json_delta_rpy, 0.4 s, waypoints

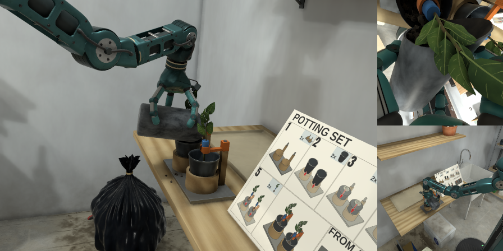R 578 -26 1051, -33 -33 -88, -46 -76 46, 102, tips 0 -74 150, 47 27 153, -44 25 153. Base. Camera -69 -717 1367, 68 66 -32, 71 -70 7

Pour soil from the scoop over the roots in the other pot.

{"arm": {"position": {"x": -0.3, "y": 0.2, "z": 1.6}, "rotation": {"roll": 0.3, "pitch": 0.0, "yaw": -0.1}, "grip": 0.59, "thumb": {"thumb_x": 0.0, "thumb_y": 26.6, "thumb_z": 2.0}, "index": {"index_x": -12.7, "index_y": -7.6, "index_z": -1.6}, "middle": {"middle_x": 10.3, "middle_y": -6.4, "middle_z": -2.0}}}
